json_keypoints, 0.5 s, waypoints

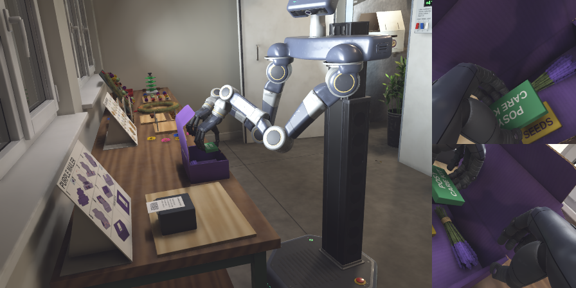R 444 -354 878, 34 22 -91, 77 48 41, 28, tips 15 26 124, 21 68 125, 4 68 125, -13 68 122, -27 71 110. L 452 -180 872, -5 1 -100, -99 14 5, 50, tips 16 -12 124, 21 -77 126, 4 -77 125, -13 -77 122, -27 -73 109. Base. Camera 916 1223 1346, -32 -90 -30, -93 35 -7
{"right": {"points": [402.5, -379.8, 988.0, 425.4, -365.2, 868.7, 462.4, -342.1, 888.1], "thumb": [15.2, 25.7, 124.4], "index": [20.5, 68.5, 125.4], "middle": [3.8, 68.3, 124.9], "ring": [-12.7, 68.5, 121.5], "little": [-27.5, 71.1, 109.5]}, "left": {"points": [458.3, -180.8, 991.8, 417.5, -174.9, 873.8, 486.6, -185.0, 870.2], "thumb": [15.5, -11.7, 124.4], "index": [21.3, -76.6, 125.8], "middle": [4.2, -76.7, 125.2], "ring": [-12.7, -76.7, 121.7], "little": [-27.0, -73.3, 109.4]}, "base": [0.0, 0.0, 0.000]}

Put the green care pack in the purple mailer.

{"right": {"points": [402.6, -379.1, 988.3, 425.6, -364.5, 869.0, 462.3, -341.5, 888.3], "thumb": [15.4, 26.0, 124.3], "ring": [-12.7, 68.3, 121.5], "little": [-27.5, 70.5, 109.5]}, "left": {"points": [455.8, -178.8, 947.1, 422.5, -174.7, 828.6, 477.1, -182.5, 825.8], "thumb": [15.4, -23.8, 122.7], "index": [21.1, -69.3, 125.0], "middle": [4.3, -72.8, 124.4], "ring": [-12.6, -75.2, 121.6], "little": [-27.0, -73.1, 109.4]}, "base": [0.0, 0.1, 0.000]}
